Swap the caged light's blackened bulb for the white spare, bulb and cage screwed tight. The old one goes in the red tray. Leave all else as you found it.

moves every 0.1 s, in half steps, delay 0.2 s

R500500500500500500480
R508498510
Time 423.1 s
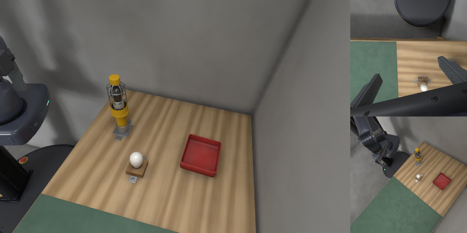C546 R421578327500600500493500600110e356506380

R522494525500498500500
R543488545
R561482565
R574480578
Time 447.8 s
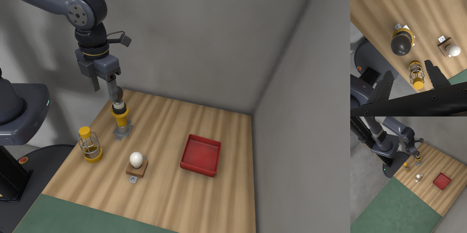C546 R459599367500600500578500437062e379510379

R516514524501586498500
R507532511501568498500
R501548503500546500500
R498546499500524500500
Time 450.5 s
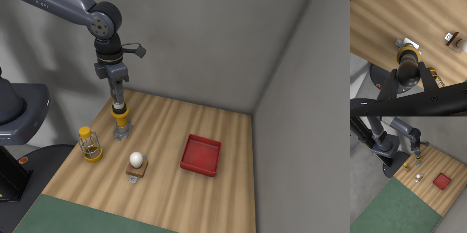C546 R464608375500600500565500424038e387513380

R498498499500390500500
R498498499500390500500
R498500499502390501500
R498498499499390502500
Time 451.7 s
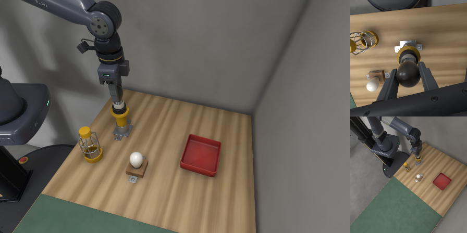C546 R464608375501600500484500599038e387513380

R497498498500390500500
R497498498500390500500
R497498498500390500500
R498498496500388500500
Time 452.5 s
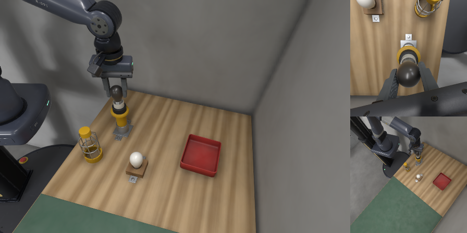C546 R464608375500600500404500474038e387513380

R498498496498392499500
R499498497498408499500
R499498497500428500500
R499498497500460500500
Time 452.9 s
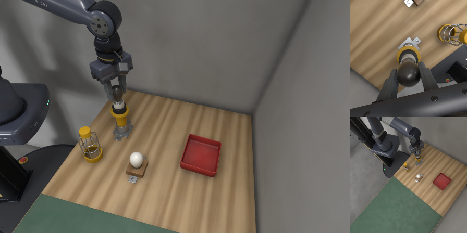C546 R464608375500600500445500417038e387512380

hold
hold
R499500497500500500510
hold
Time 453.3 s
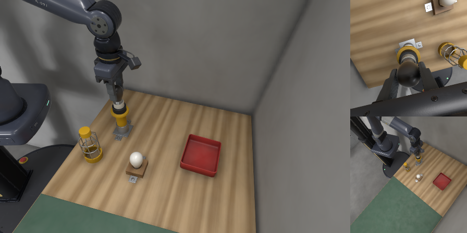C546 R464608375500600500476500403038e387512380

R498498499
hold
R498498499500504500500
R498500499500528500500
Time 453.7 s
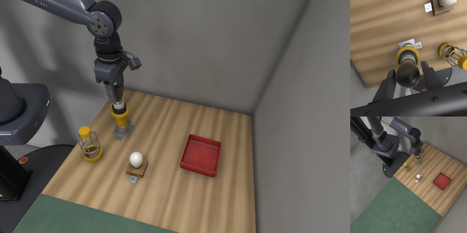C546 R464607375500600500476500403048e387512380

R498500499500558500500
R500500500500584500500
R500498500500602500500
R498498499500608500500
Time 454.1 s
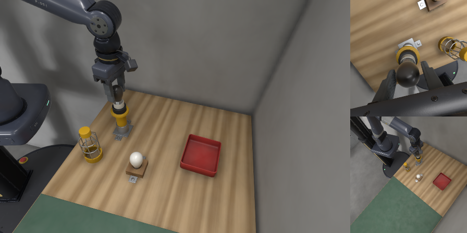C546 R464608375500600500448500414048e387513380

R498498499498610499500
R498500499500610500500
R499500502500610500500
R498500499500610500500
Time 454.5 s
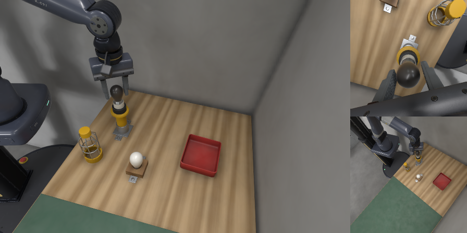C546 R464607375500600500405500469048e387512380

R498498499500610500500
R498498499500608500500
R500500500500610500500
R500500500500610500500
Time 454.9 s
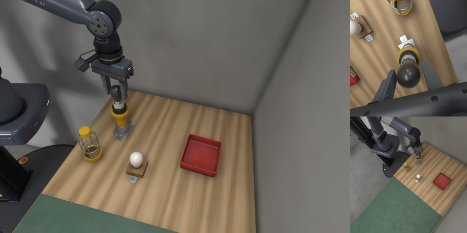C546 R464608375500600500413500550048e387512380

R498498499500610500500
R498498499500610500500
R498500499500610500500
R498500499500608500500
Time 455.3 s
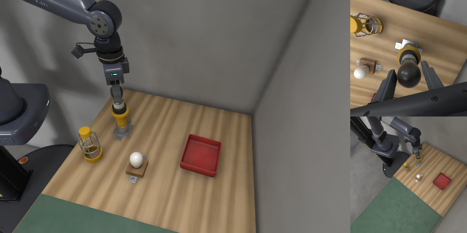C546 R464608375500600500479500598048e387513380

R498500499500610500500
R498498499500610500500
R500498500500610500500
R500498500498610499500
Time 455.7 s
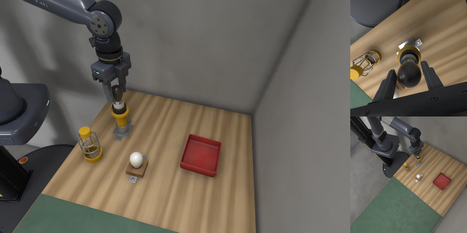C546 R464608375500600500558500581048e387513380

R498500499498608499500
R498500499500608500500
R498500499501610498500
R498498499500610500500
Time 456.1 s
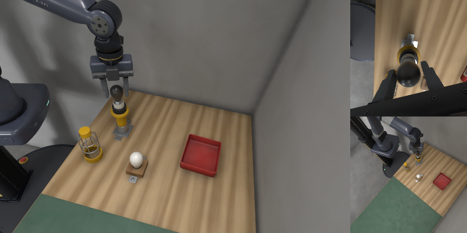C546 R464608375500600500600500501048e387513380

R498498499500610500500
R500500500498610499500
R497500501498608499500
R497498501500590500500
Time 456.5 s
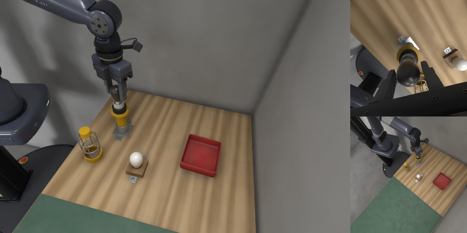C546 R464608375500600500568500427048e387513380

R500498500500570500500
R501500498500540500500
R498500499
R498498499500502500500
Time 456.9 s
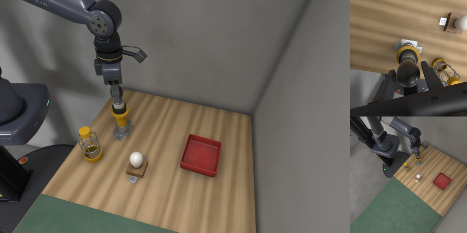C546 R464607375500600500516500401048e387513380

R498498499500500500495
hold
R498500499500500500495
hold
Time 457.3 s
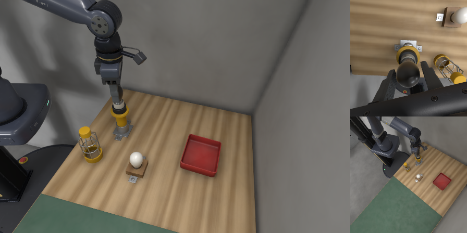C546 R464607375500600500511500401043e387513380

R498500499500500500495
hold
R498500499500500500495
hold
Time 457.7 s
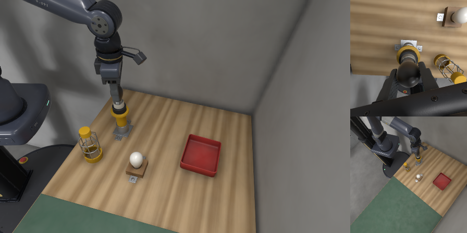C546 R464608375500600500510500401038e387513380

hold
R499500497500472500500
R499500497500440500500
R499500497500416500500
R498498499500400500500
R498498499500390500500
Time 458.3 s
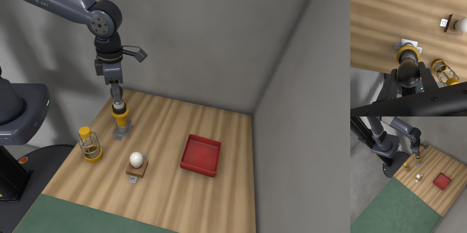C546 R464607375500600500532500405038e387513380

R498498499500388500500
R498498499502390501500
R498498499502392501500
R498498499502390501500
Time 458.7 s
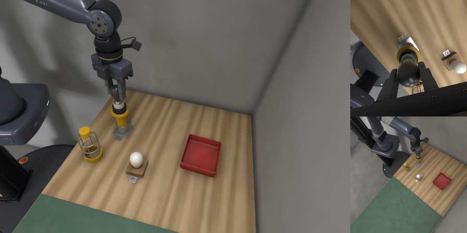C546 R464607375500600500590500457038e387512380

R498498499500390500500
R498498499500390500500
R498500499499392502500
R497498498499390502500
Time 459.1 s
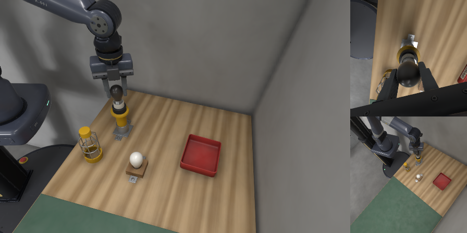C546 R464607375501600500593499538038e386512380

R497498498499390502500
R497498498499390502500
R497498498499390502500
R497498498499390502500
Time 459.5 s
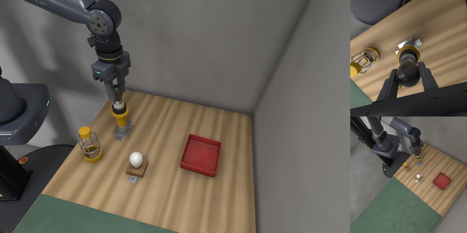C546 R464607375501600500535500594038e386512380

R497498498499390502500
R497498498499390502500
R497498498500390500500
R497498498500390500500
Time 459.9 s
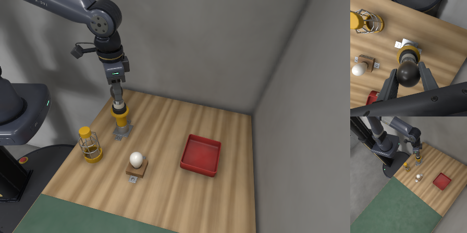C546 R464607375500600500454500589038e387512380

R497500498500390500500
R498498496500392500500
R498498496500390500500
R498498496500390500500
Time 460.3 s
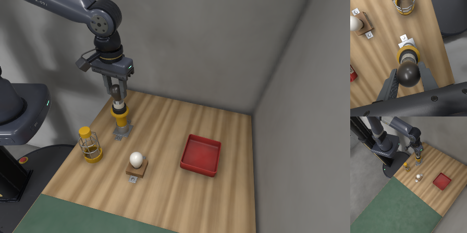C546 R464607376500600500403500525038e387512380

R498498496500390500500
R498498496500390500500
R498498496498392499500
R499500497498408499500
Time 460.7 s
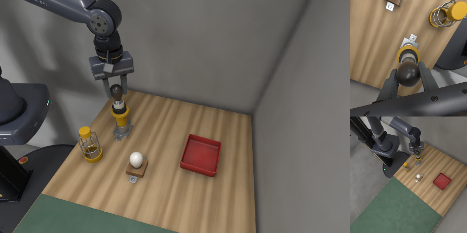C546 R464607375500600501416500445038e387512380

R499500497500430500500
R499500497500460500500
R499500497500486500500
hold
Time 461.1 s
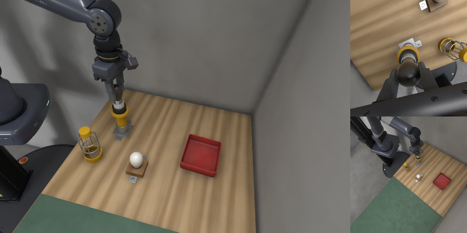C546 R464607375500600500473500404038e386512380

hold
R499500497500500500511
hold
hold
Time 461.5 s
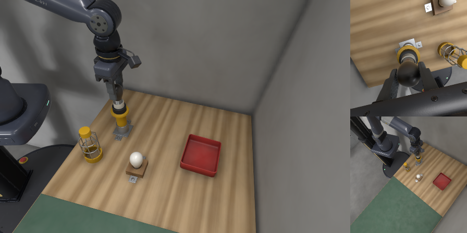C546 R464607375500600500476500403038e386512380

hold
R498498499500516500500
R498498499500544500500
R498498499500570500500
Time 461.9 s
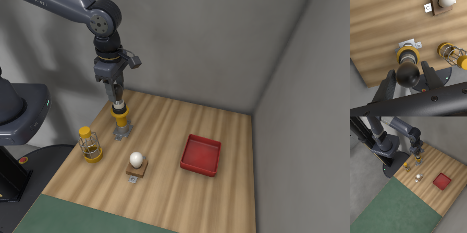C546 R464607375500600500475500403049e387512380

R499500502500590500500
R500500500498600499500
R498500499498604499500
R498498499500604500500
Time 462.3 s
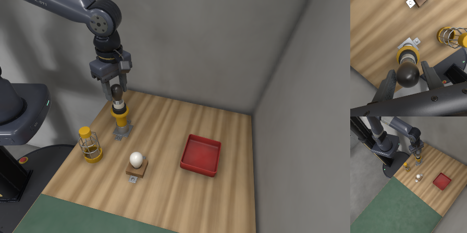C546 R464607375500600500434500425049e387512380

R498498499500606500500
R498500499500606500500
R498500499500604500500
R500498500500604500500
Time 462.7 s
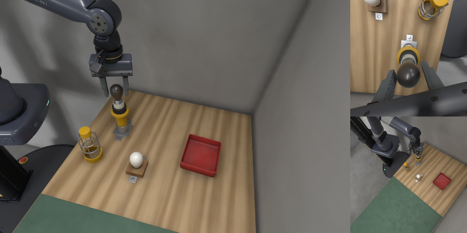C546 R464607375500600500400500505049e386512380

R500498500500604500500
R498500499500604500500
R498500499500604500500
R498500499500604500500
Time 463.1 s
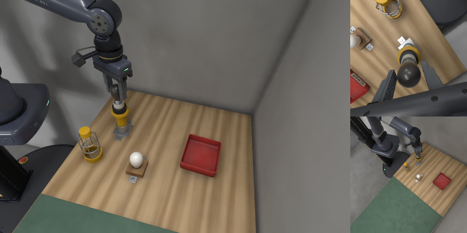C546 R464607375500600500426500568049e387512380

R498498499498604499500
R498498499498606499500
R499500502501604498500
R500500500501602498500
